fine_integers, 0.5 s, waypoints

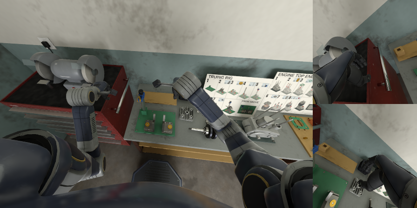R 486 -53 293, 10 -1 -100, 99 -4 10, 37, tips 15 21 124, 24 73 125, 6 73 126, -10 40 66, -22 39 60. L 464 332 257, 21 8 -97, -94 -25 -23, 32, tips 16 -25 124, 21 -71 125, 4 -73 125, -12 -74 122, -28 -76 109. Base. Camera 105 9 730, 56 6 -82, 11 -99 0
48627,-5282,29274,22046,21265,914,3736,1505,2082,12388,2358,7338,12508,626,7299,12576,-987,3991,6584,-2156,3895,5951,46364,33218,25700,-23381,17899,-1852,3207,1567,-2520,12373,2082,-7116,12503,408,-7337,12501,-1229,-7392,12173,-2787,-7608,10920,0,0,0

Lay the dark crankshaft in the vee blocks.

47109,-23989,27082,22966,18926,1595,3735,1516,2057,12390,2358,7354,12504,624,7291,12580,-992,3997,6582,-2142,3892,5914,46354,33165,25735,-23377,17894,-1846,3741,1495,-2037,12452,2081,-7368,12592,411,-7295,12490,-1232,-7376,12174,-2778,-7587,10920,-2,-6,0
